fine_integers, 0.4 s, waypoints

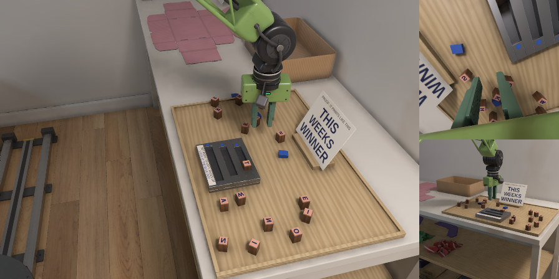R 981 53 63, 0 0 -100, -99 14 0, 28. Camera 725 -653 651, 13 75 -65, 98 -17 -1
98077,5267,6295,-20544,23767,-61,2796

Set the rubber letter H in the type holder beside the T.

103380,13689,5389,-18584,25376,-66,2797
